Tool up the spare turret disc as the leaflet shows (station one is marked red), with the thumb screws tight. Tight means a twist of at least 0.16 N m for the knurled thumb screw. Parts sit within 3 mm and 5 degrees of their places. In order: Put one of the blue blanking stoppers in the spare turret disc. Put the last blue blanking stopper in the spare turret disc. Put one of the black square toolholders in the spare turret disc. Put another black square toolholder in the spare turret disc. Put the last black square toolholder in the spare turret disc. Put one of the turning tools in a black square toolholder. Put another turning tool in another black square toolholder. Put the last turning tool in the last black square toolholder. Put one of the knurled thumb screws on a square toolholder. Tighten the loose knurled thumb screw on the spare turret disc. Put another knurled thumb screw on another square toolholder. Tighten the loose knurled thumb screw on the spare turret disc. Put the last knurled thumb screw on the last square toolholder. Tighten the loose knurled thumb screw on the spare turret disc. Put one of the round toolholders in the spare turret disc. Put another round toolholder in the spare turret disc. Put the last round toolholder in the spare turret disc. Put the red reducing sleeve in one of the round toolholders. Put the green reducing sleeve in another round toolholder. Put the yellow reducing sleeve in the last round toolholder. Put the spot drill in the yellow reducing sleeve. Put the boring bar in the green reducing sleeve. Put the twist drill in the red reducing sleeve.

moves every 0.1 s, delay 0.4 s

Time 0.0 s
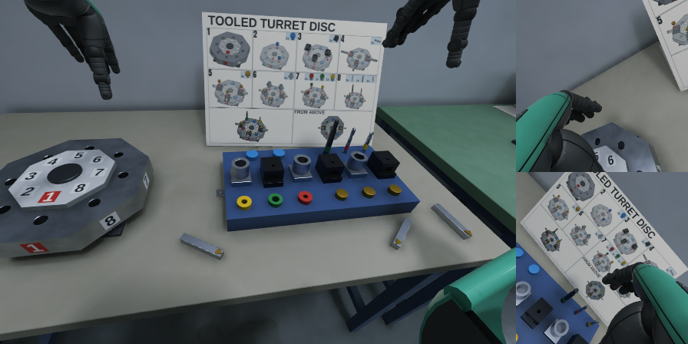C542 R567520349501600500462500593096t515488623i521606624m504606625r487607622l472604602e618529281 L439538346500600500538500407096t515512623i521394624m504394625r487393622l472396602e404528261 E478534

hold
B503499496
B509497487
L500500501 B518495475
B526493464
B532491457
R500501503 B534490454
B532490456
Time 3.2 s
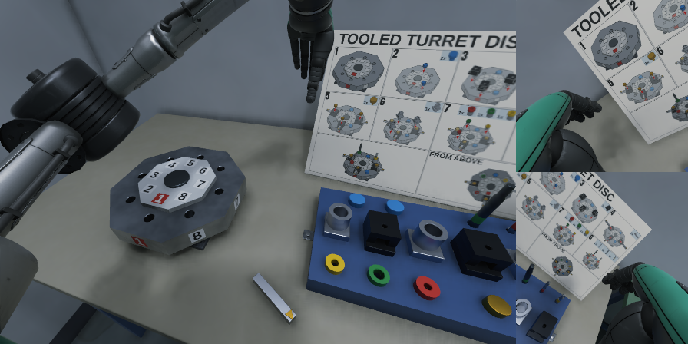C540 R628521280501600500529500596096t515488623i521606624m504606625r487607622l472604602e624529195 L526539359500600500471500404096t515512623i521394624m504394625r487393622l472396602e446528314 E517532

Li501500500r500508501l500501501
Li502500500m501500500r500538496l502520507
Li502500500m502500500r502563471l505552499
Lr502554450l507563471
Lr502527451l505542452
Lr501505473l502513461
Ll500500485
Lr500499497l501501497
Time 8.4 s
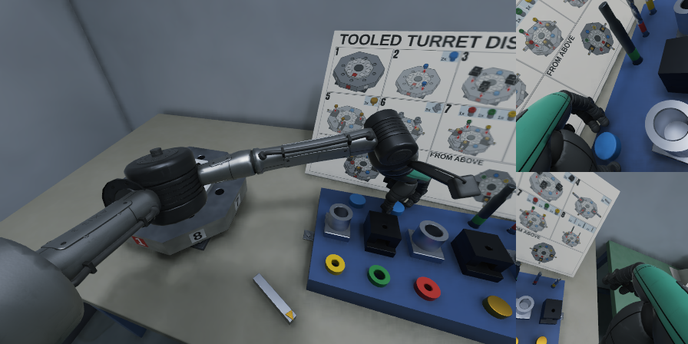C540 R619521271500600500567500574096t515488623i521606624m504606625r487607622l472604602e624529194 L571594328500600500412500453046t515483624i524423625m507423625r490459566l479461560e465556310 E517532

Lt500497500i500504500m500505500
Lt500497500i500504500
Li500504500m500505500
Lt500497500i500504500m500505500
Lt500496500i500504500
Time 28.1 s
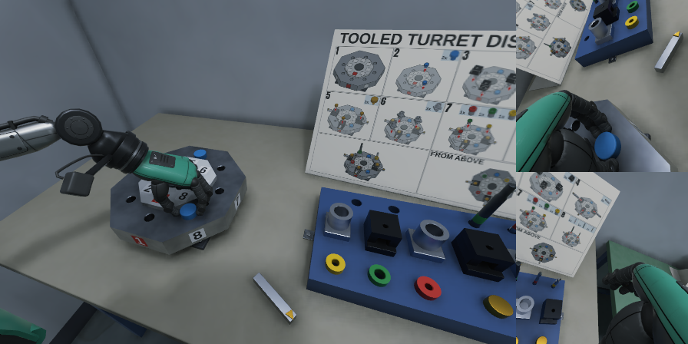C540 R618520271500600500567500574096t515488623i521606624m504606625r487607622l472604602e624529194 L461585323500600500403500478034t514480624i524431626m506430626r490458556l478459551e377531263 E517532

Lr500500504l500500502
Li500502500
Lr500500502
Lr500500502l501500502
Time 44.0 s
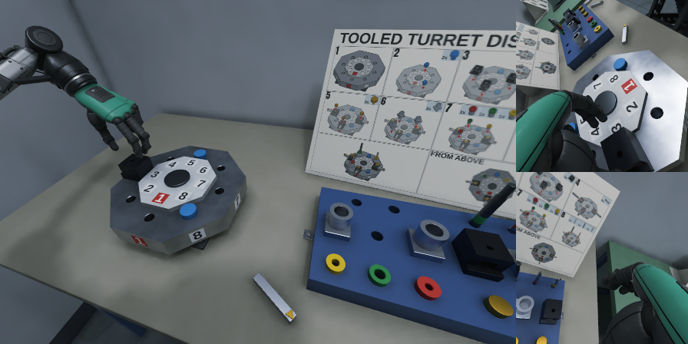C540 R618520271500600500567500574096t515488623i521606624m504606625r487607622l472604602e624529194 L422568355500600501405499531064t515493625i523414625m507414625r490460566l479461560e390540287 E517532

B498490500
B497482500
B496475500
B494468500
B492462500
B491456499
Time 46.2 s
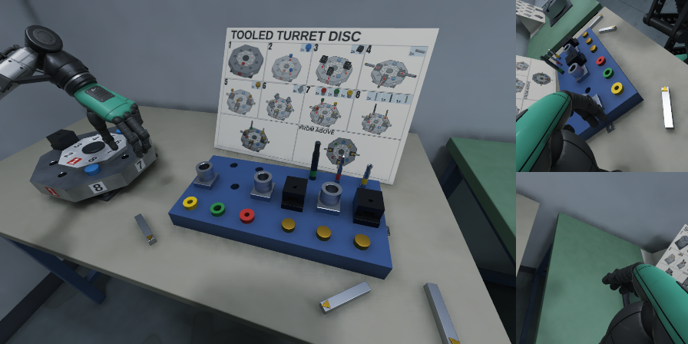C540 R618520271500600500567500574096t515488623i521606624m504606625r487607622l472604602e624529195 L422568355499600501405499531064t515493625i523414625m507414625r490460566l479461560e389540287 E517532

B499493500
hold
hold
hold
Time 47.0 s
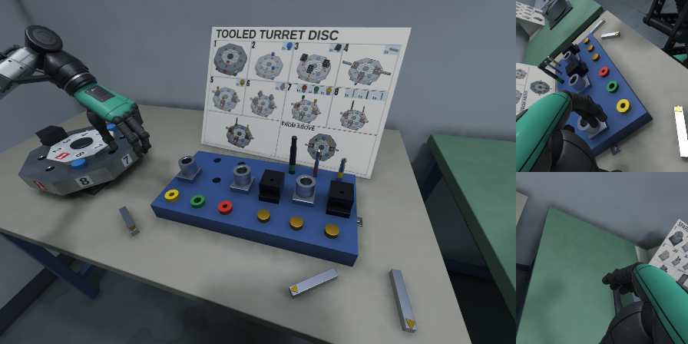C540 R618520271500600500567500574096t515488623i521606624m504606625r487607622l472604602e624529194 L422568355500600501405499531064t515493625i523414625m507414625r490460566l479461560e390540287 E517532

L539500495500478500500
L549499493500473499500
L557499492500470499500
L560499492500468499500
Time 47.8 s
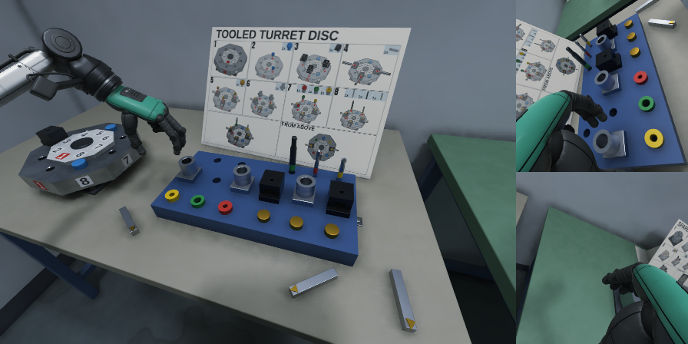C540 R618520271500600500567500574096t515488623i521606624m504606625r487607622l472604602e624529194 L448568352499600500402499483064t515493625i523414625m506414625r490460566l479461560e385540281 E517532

L561499492501467499500
L561498492501467499500
L559499492501467499500
L555500493501468500500
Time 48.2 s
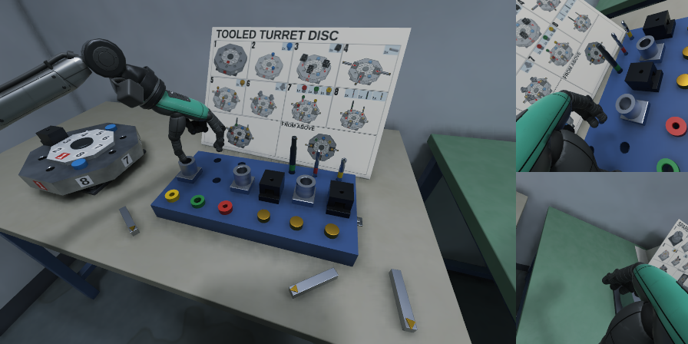C540 R618520271500600500567500574096t515488623i521606624m504606625r487607622l472604602e624529194 L472568349499600500419499441064t515493625i523414625m506414625r490460566l479461560e389541286 E517532

L546507494501473500500
L535514496501480500500
L521522497e522506511
L510525498500496500500e508506503
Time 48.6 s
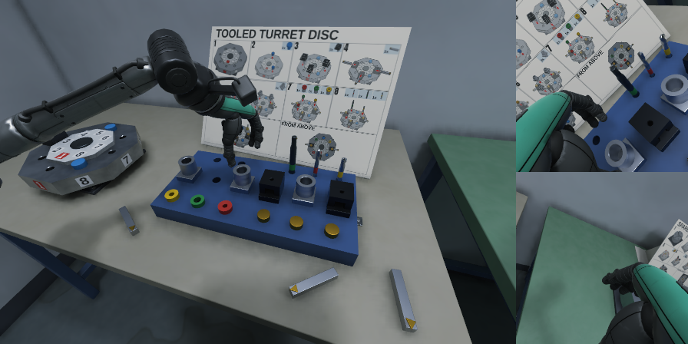C540 R618520271500600500567500574096t515488623i521606624m504606625r487607622l472604602e624529194 L495568345500600499453499412064t515493625i523414625m506414625r490460566l479461560e405542301 E517532

L503518499
hold
hold
hold
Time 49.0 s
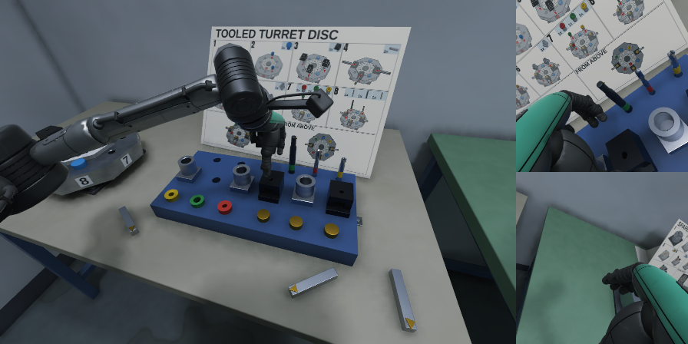C540 R618520271500600500567500574096t515488623i521606624m504606625r487607622l472604602e624529194 L505576344500600500470500404064t515493625i523414625m506414625r490460566l479461560e415545307 E517532

L498508500500501500500
L497517500
L497522500
L499519500
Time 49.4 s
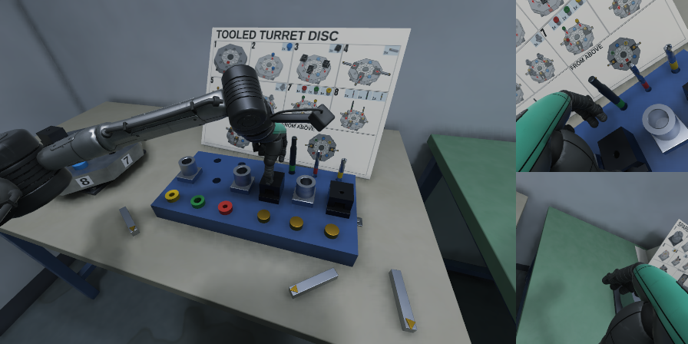C540 R618520271500600500567500574096t515488623i521606624m504606625r487607622l472604602e624529194 L506578344500600500471500404064t515493625i523414625m506414625r490460566l479461560e415546307 E517532

L500512500
hold
hold
hold
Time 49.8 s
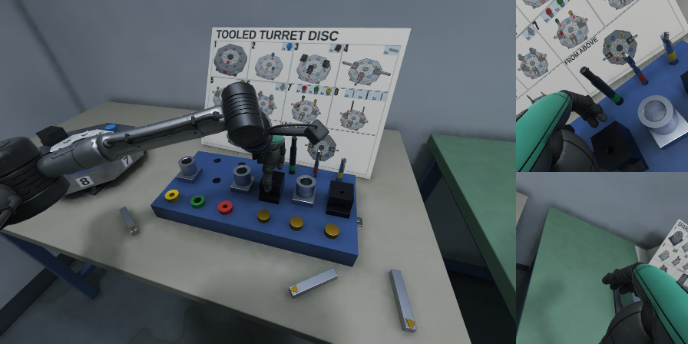C540 R619520271500600500567500574096t515488623i521606624m504606625r487607622l472604602e624529194 L505585344500600500470500405064t515493625i523414625m506414625r490460566l479461560e414549306 E517532

Lt500496500i500505500m500505500
hold
Lt500496500i500505500m500505500
Lt500496500i500505500m500505500
Lt500496500i500505500m500505500
Lt500496500i500505500m500505500
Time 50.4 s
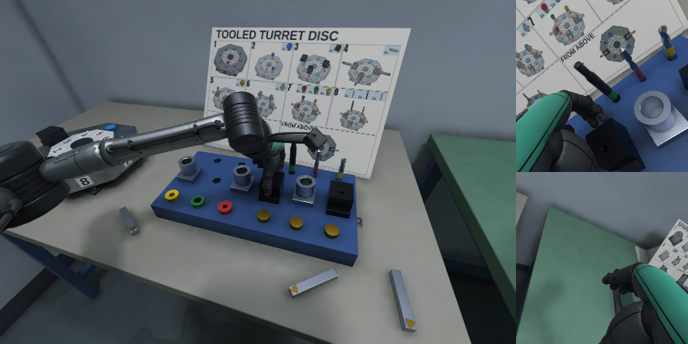C540 R619520271500600500567500574096t515488623i521606624m504606625r487607622l472604602e624529194 L505586344500600500470500405060t515491625i523416625m506416625r490460566l479461560e414549306 E517532

Lt500501500i500505500m500505500
Lt500494499i500503499m500503499
Lt501480497i499509499m500509498r500500498l500500498
Lt502466492i499514497m499514495r500500497
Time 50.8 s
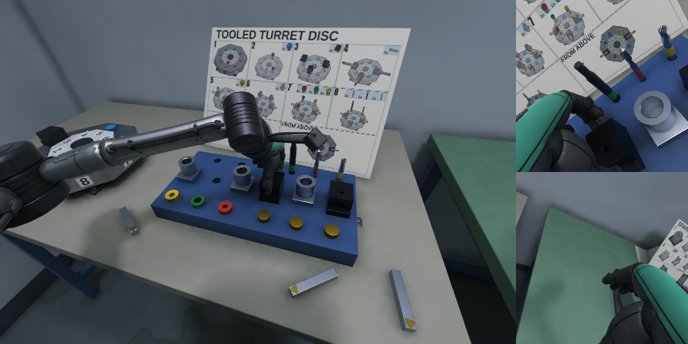C540 R619520271500600500567500574096t515488623i521606624m504606625r487607622l472604602e624529194 L505586344500600500470500405050t515487625i523422626m506422625r490460566l479461560e414549306 E517532

L500496499t503464491i499517497m499516495l501500497
L500489500t503463490i499519496m499519494r500500497
L500481500i498520496r500500497l501499498
L500472500l501500498
L500465499t503463489i498519496r500500497l500500498
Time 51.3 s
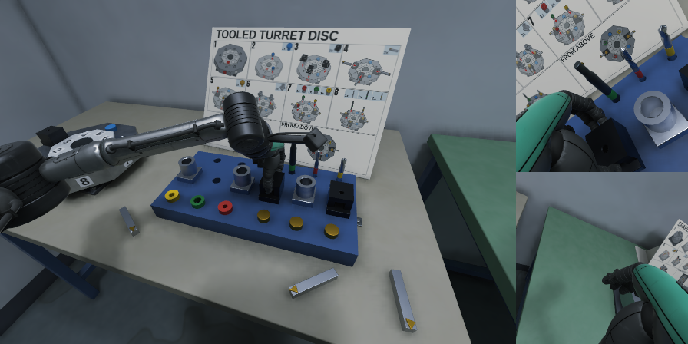C540 R619520271500600500567500574096t515488623i521606624m504606625r487607622l472604602e624529194 L505586344500600500470500405046t515485624i524424625m506424625r490460563l479461558e414549306 E517532

L500464499
L498461500r499499497l500500498e502484503
L493458501e500482502
L482459506501496500500l500499498e493483498
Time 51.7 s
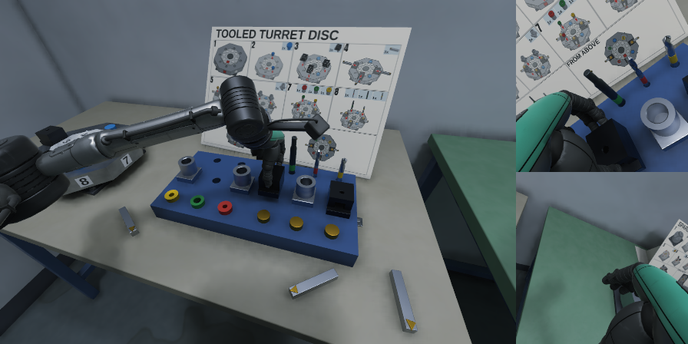C540 R618520271500600500567500574096t515488623i521606624m504606625r487607622l472604602e624529194 L505578344500600500470500405046t515485625i523425626m506425625r491460560l479460555e415546306 E517532

L468469510500487500500e487488494
L453480515500479500500r500499499e479492489
L441488518500475500500l500499499e473495484
L435493521500474500500e470498481
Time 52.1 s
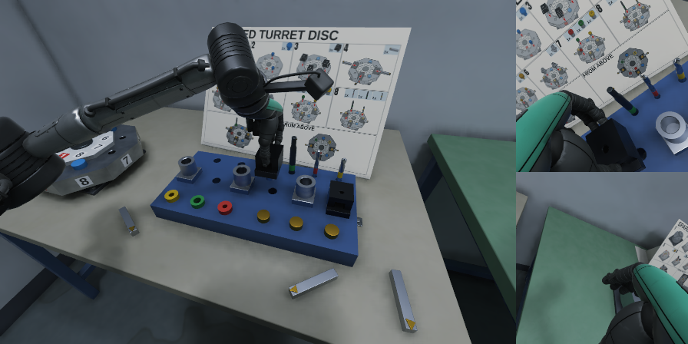C540 R618520271500600500567500574096t515488623i521606624m504606625r487607622l472604602e624529194 L502563345500600500471500404046t516485625i523424626m506424625r490459557l479460553e414540307 E517532

L433494522500473500500r500499499l500499499e472497480
L433494522500473501500e477497482
L433492521500473501500e479495482
L433493521500473501500
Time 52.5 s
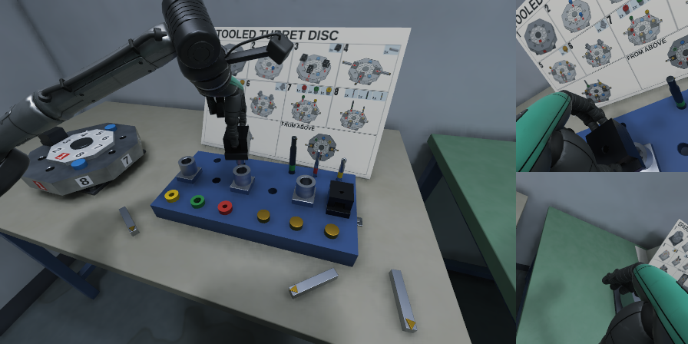C540 R619520271500600500567500574096t515488623i521606624m504606625r487607622l472604602e624529194 L480558352501600500503500400046t515485625i523424626m506424625r490458557l478459552e404538301 E517532

L433493521500473501500
L433494522500474500500
L433494522500474500500
L433493521500473501500
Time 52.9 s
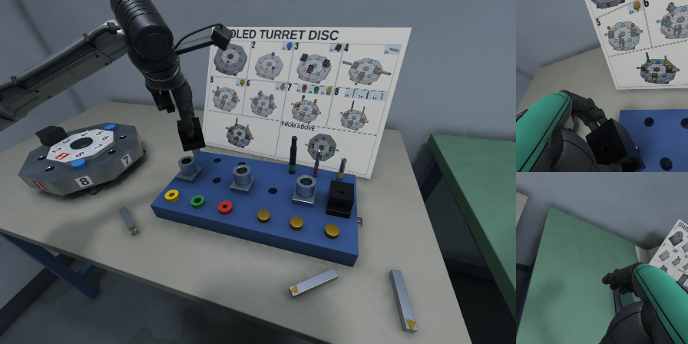C540 R618520271500600500567500574096t515488623i521606624m504606625r487607622l472604602e624529194 L453557361500600500540500408046t515485625i523424626m506424625r490457556l478458551e396537293 E517532

L434493521500473501500
L434493521501473501500e503495503
L434493522501473501500
L441497519501476501500
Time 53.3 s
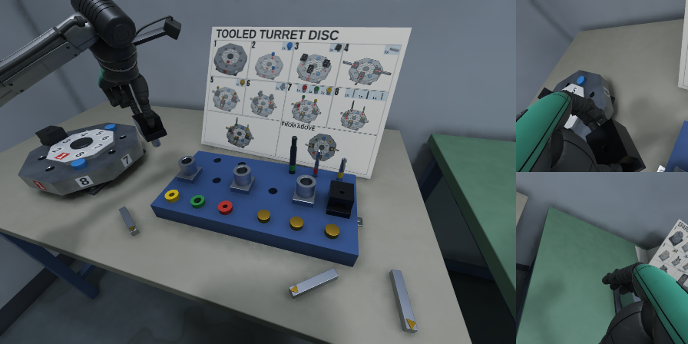C540 R619520271500600500567500574096t515488623i521606624m504606625r487607622l472604602e624529194 L425556370501600499571499429046t515485625i523424626m506424625r490457556l478458551e393537290 E517532

L454506515500480501500
L470516510501487501500
L485523506501494501500
L495520502
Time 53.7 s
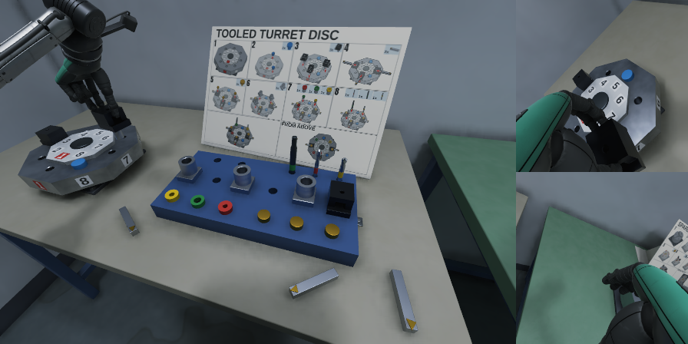C540 R619520271500600500567500574096t515488623i521606624m504606625r487607622l472604602e624529194 L399555379501600500591499459046t515485625i523424626m506424625r490457556l478458551e395535293 E517532

hold
L501498499
hold
hold
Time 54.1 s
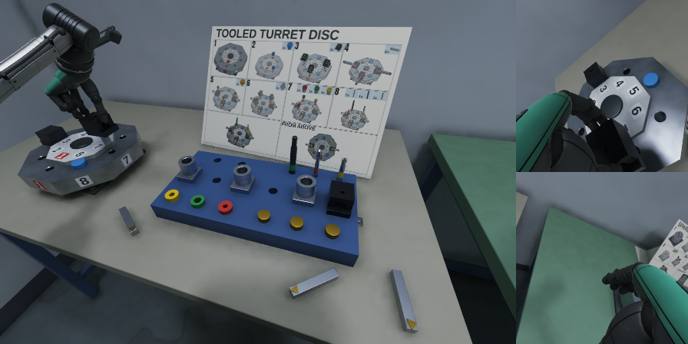C541 R619520271500600500567500574096t515488623i521606624m504606625r487607622l472604602e624529194 L390564382500600500596500471046t515485625i523424626m506424625r490457556l478458551e396537294 E517532

hold
hold
hold
L502495498
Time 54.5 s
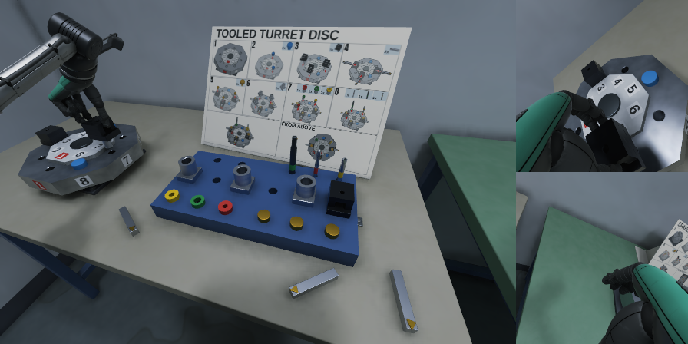C540 R618520271500600500567500574096t515488623i521606624m504606625r487607622l472604602e624529194 L390565382500600500596500471046t515485625i523424626m506424625r490457556l478458551e396538293 E517532

hold
hold
Lt501463489
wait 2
L500498499
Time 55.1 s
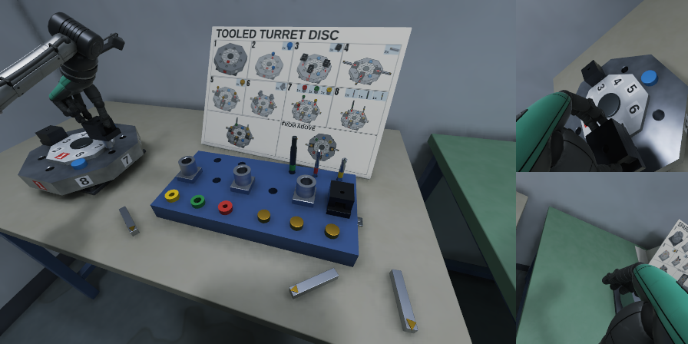C540 R618520271500600500567500574096t515488623i521606624m504606625r487607622l472604602e624529194 L390564382500600500596500470046t515485625i523424626m506424625r490457556l478458551e396538293 E517532

L499500499500501500500
L498502500
L498502500500501499500
L499502499
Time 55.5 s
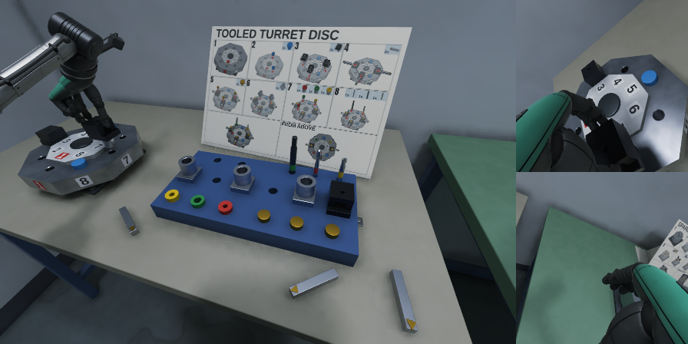C540 R618520271500600500567500574096t515488623i521606624m504606625r487607622l472604602e624529194 L390565382500600500596500470046t514485625i523424626m506424625r490457556l478458551e396538293 E517532

L500501499
L500501498t504463489
L500502499
L500502498
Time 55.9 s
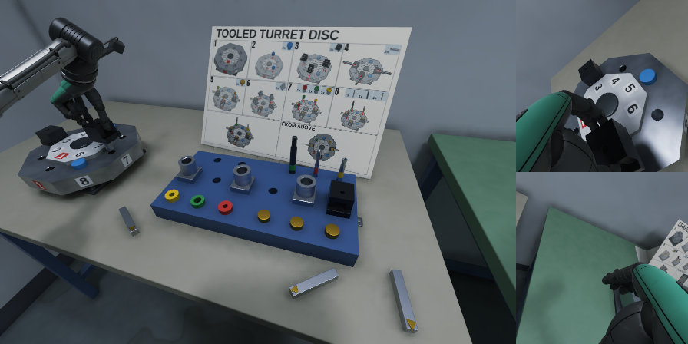C541 R618520271500600500567500574096t515488623i521606624m504606625r487607622l472604602e624529194 L389567382501600500595499469046t514485625i523424626m506424626r490457556l478458551e395538293 E517532

L501502499
L501502499
L501502499
L501501499
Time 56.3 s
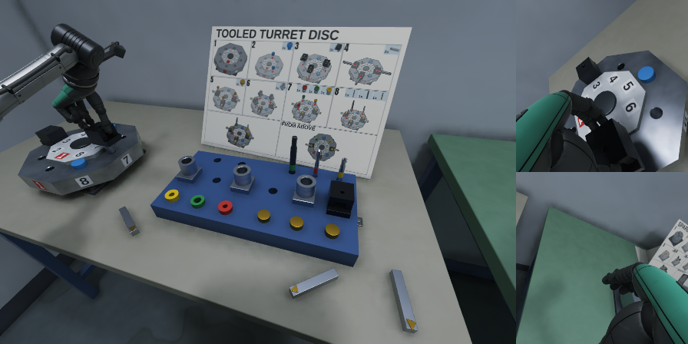C540 R618520271500600500567500574096t515488623i521606624m504606625r487607622l472604602e624529194 L389569382501600500595499469046t515485625i523424626m506424626r490457556l478458551e395539292 E517532

L501501498
L501502498
L501502498
L501502499
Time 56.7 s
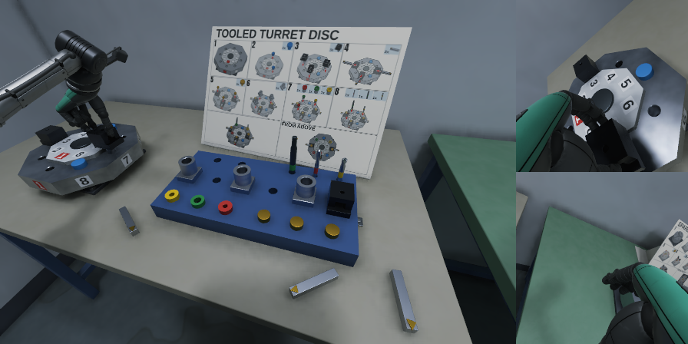C540 R618520271500600500567500574096t515488623i521606624m504606625r487607622l472604602e624529194 L389572382501600500595499469046t515485625i523424626m506424625r490457556l478458551e395540292 E517532

L501502499
L501502499
L501502499
L501502499
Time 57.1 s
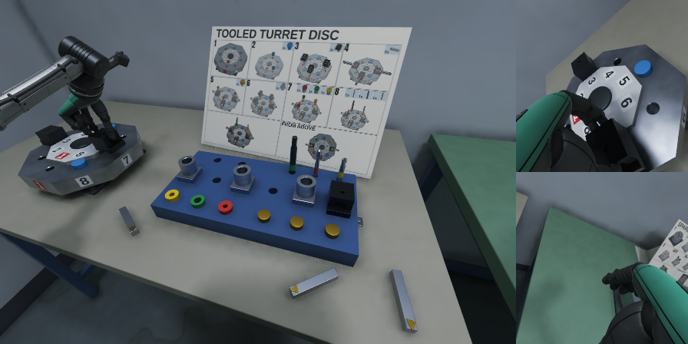C540 R618520271500600500567500574096t515488623i521606624m504606625r487607622l472604602e624529194 L389574382501600500595499469046t515485625i523424626m506424626r490457556l478458551e394540292 E517532

L501502499
L501502499
L501502499
L501502499e499498499
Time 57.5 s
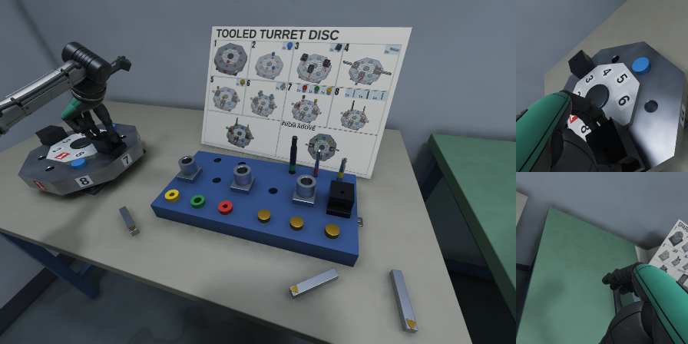C540 R618520271500600500567500574096t515488623i521606624m504606625r487607622l472604602e624529194 L389577382501600500595499469046t515485625i523424626m506424625r490457556l478458551e394541292 E517532

L501503499e499498499
Le500499501
hold
hold
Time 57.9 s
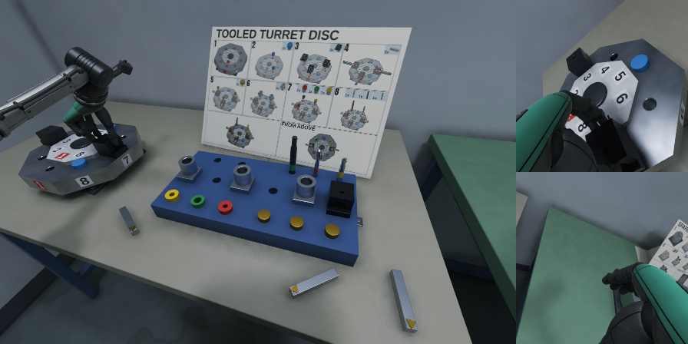C540 R618520271500600500567500574096t515488623i521606624m504606625r487607622l472604602e624529194 L389578382501600501595500469046t515485625i523424626m506424625r490457556l478458551e394541292 E517532

L500497500500500500500
hold
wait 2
L500496499
hold
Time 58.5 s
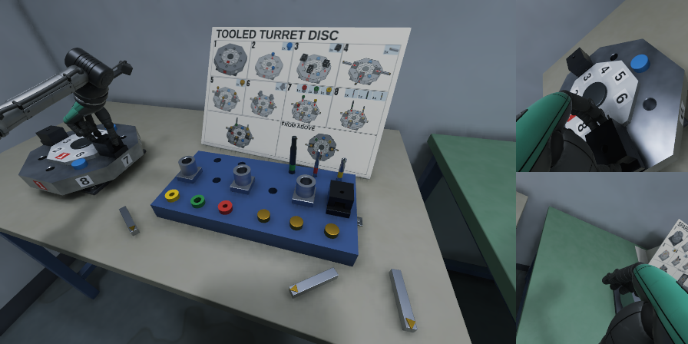C540 R618520271500600500567500574096t515488623i521606624m504606625r487607622l472604602e624529194 L389578382500600501595500469046t515485625i523424626m506424625r490457556l478458551e394541291 E517532

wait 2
L501499500t504469492i498517496m500516495
Lt501486498i499507499m500507498
Lt500501500i500499500m500499500
Lt500501500
Lt500501500i500498500m500498500
Lt500501500i500498500m500498500
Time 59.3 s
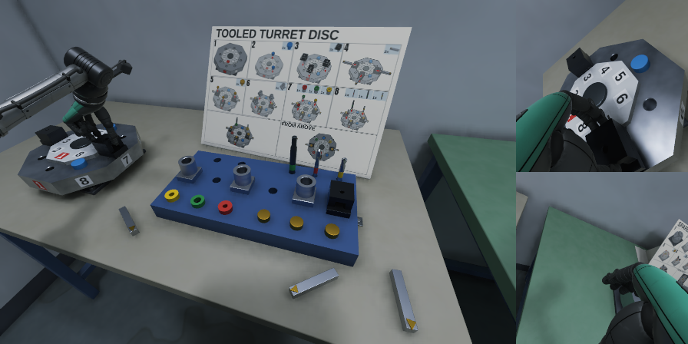C540 R618520271500600500567500574096t515488623i521606624m504606625r487607622l472604602e624529194 L389578382500600501595500469046t515485625i523424626m506424625r490457556l478458551e394541291 E517532

L500500499t500504500i500496500m500496500
Lt500502500r500502503l500500503
Lt501500500i501499500m500498500r500502506l501502505
Lt501498500m500501500r500501505l500501503
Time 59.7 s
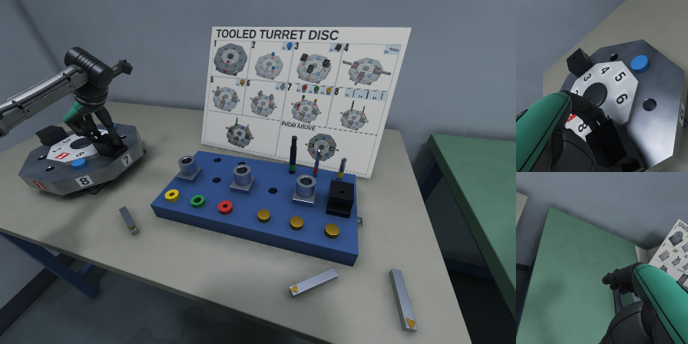C540 R618520271500600500567500574096t515488623i521606624m504606625r487607622l472604602e624529194 L389578382501600501595500469052t514488625i523421626m506421626r490457556l478458551e394541292 E517532

Lr500500503l501502505
Lt500498500r500500502
Lr500500502
Lr500500502l500500502
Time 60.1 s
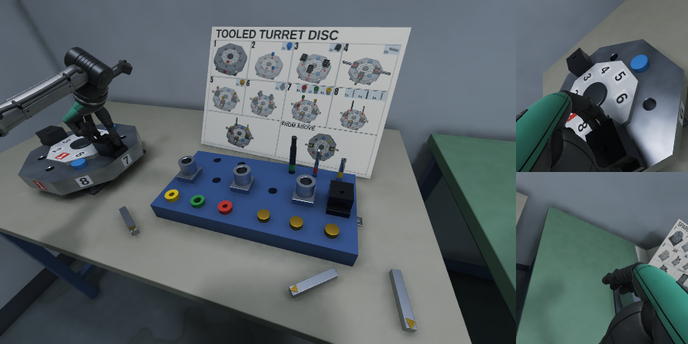C540 R618520271500600500567500574096t515488623i521606624m504606625r487607622l472604602e624529194 L389578382501600501595500469055t515489625i524419626m506418626r490459561l478460555e394541291 E517532

Lr500500502
Lr500500502
L499500500r500500502
L499500501
L499500501499500500500
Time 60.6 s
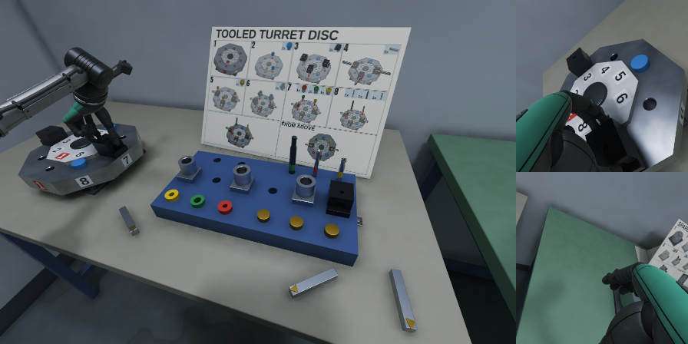C540 R618520271500600500567500574096t515488623i521606624m504606625r487607622l472604602e624529194 L389578382501600501595500469053t515487625i524419626m506419626r490459564l478461559e394541291 E517532

hold
hold
L500498500t500501500i500498500m500498500
L501495499t500505500i500495500m500494500
L501488499t500506500
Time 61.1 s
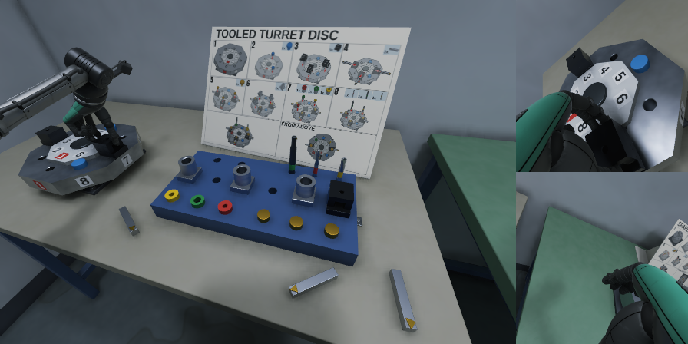C540 R618520271500600500567500574096t515488623i521606624m504606625r487607622l472604602e624529194 L389578383501600500595499469054t515488625i524419626m506419626r490459566l478461560e394541292 E517532

L502482499t500504500
L509476497500502500500
L520474494500505500500
L538481488500511500500
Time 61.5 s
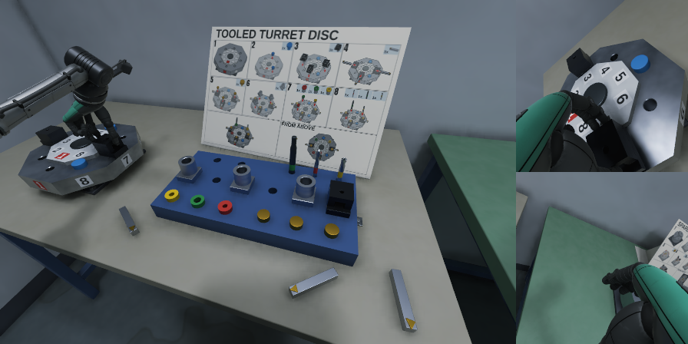C540 R618520271500600500567500574096t515488623i521606624m504606625r487607622l472604602e624529194 L389577382501600500595499469060t515490625i524416626m506416626r490459566l478461560e394540292 E517532

L555493482500517500500
L566500478500520500500
L568501477500521500500e497500497
L569501477499521500500e502499502
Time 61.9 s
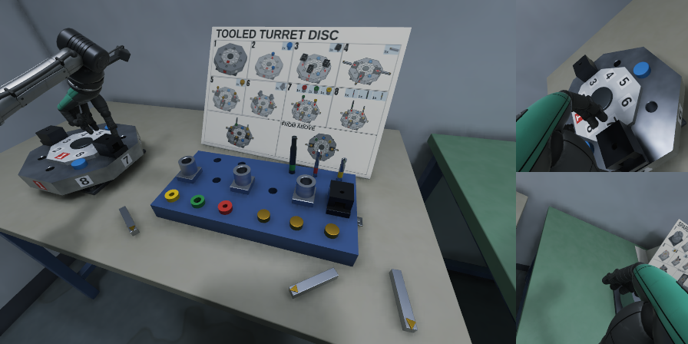C540 R618520271500600500567500574096t515488623i521606624m504606625r487607622l472604602e624529194 L394568381500600500594500465064t515493625i524414626m506414626r490459566l478461560e394539292 E517532

L569501477499520499500e506500507
L569501477499520499500e511502511
L569502477499520499500e514503514
L570500478499521499500e518502517
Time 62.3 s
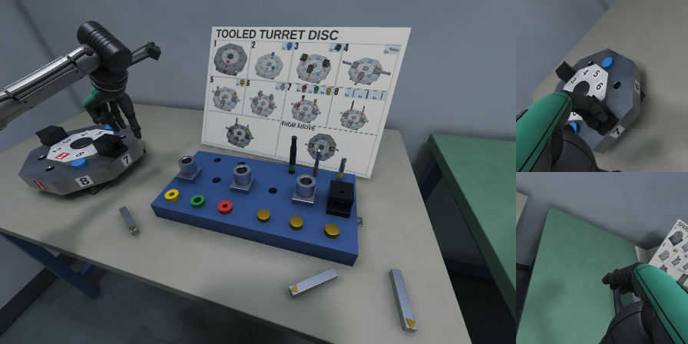C540 R618520271500600500567500574096t515488623i521606624m504606625r487607622l472604602e624529194 L420567372500600501581501441064t515493625i524414626m506414626r490459566l478461560e392539290 E517532

L569501477499521500500e521503519
L569500478500521500500e526503521
L569501478500520500500e528503521
L569501477499520499500
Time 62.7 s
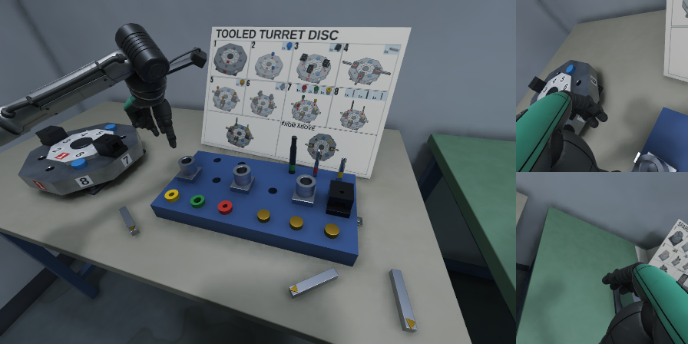C540 R618520271500600500567500574096t515488623i521606624m504606625r487607622l472604602e624529194 L448568363500600500561500421064t515493625i524414626m506414626r490459566l478461560e398540295 E517532

L568500477499520499500
L568501477500520499500
L568501478500520500500e542500518
L568501478500520500500e544498516
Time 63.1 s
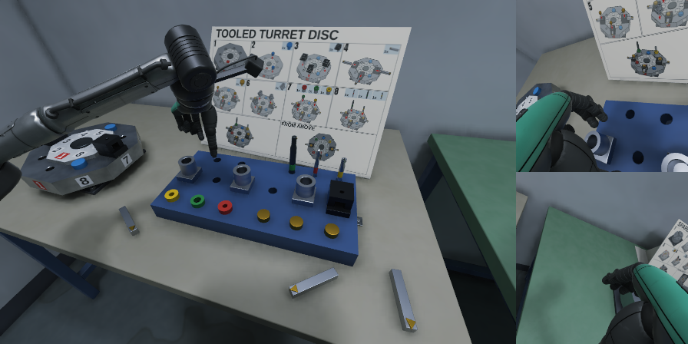C540 R618520271500600500567500574096t515488623i521606624m504606625r487607622l472604602e624529194 L476568354499600500536500407064t515493625i524414626m506414626r490459566l478461560e409541304 E517532

L568500478500520499500e546498513
L568501477500520499500e547500509
L567501478500520499500e547499506
L559507480500518499500e541501503
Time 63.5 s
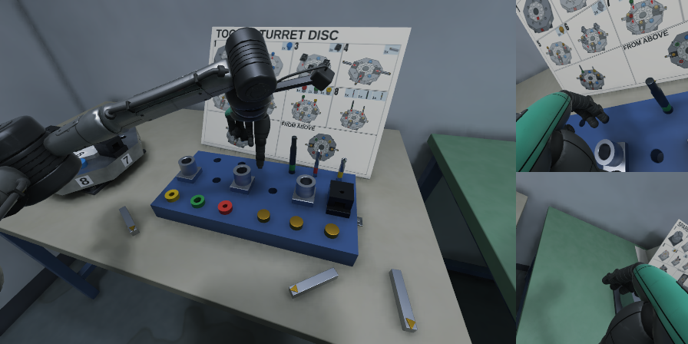C540 R618520271500600500567500574096t515488623i521606624m504606625r487607622l472604602e624529194 L504568345499600499509500400064t515493625i524414626m506414626r490459566l478461560e427542312 E517532

L547515484500515499500
L528523491500509499500
L513526497
L503519500
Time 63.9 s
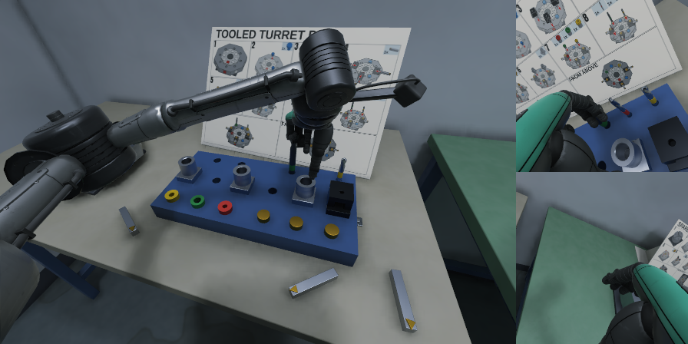C540 R618520271500600500567500574096t515488623i521606624m504606625r487607622l472604602e624529194 L531569337499600499481499402064t515493625i524414626m506414626r490459566l478461560e446542315 E517532

hold
hold
hold
L498507500
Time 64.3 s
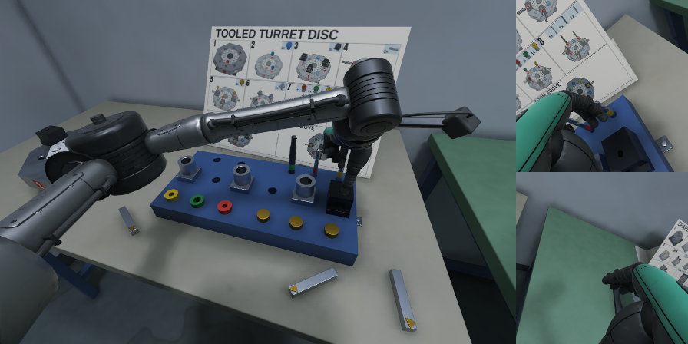C540 R618520271500600500567500574096t515488623i521606624m504606625r487607622l472604602e624529194 L542578333499600499470499405064t515493625i524414626m506414626r490459566l478461560e451546314 E517532

L497514499501500500500
L497518499
L499516500
L500510501
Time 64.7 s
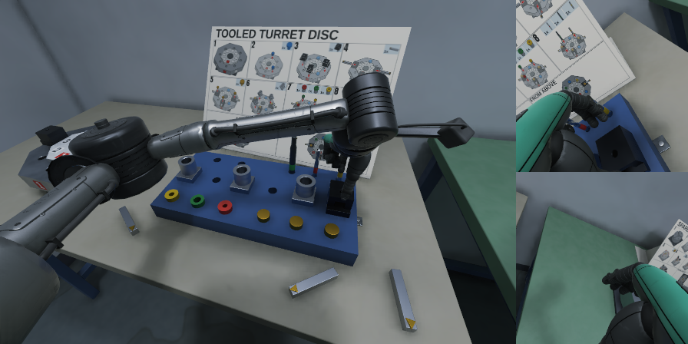C540 R618520271500600500567500574096t515488623i521606624m504606625r487607622l472604602e624529194 L542580333500600499470499404064t515493625i524414626m506414626r490459566l478461560e450546314 E517532

L500504500
hold
hold
Lt500496500i500504500m500505500
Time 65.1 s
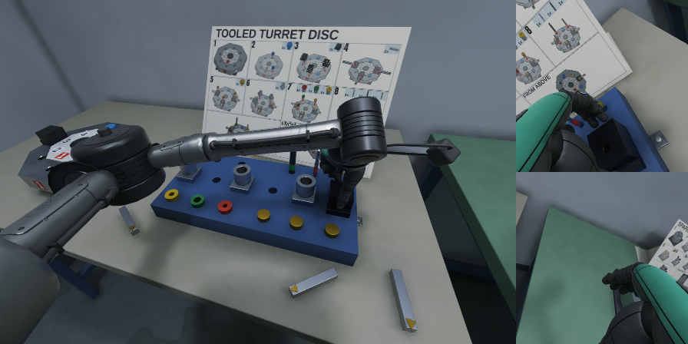C540 R618520271500600500567500574096t515488623i521606624m504606625r487607622l472604602e624529194 L541586333500600500470500405064t515493625i524414626m506414626r490459566l478461560e449549314 E517532

hold
Lt500496500m500505500
Lt500496500i500504500m500506500
Li500504500m500506500
Lt500496500i500505500m500506500
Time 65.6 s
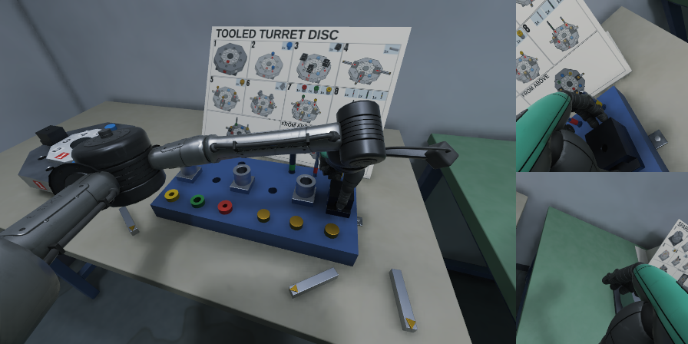C540 R618520271500600500567500574096t515488623i521606624m504606625r487607622l472604602e624529194 L541586333500600500470500404059t515491625i524417626m506417626r490459566l478461560e449549314 E517532

Lt500496500i500506500m500501500
Lt500501500i500506500
Lt501493499i499504499m500505498
Lt501479496i499510498m500512496r500500498l501500498
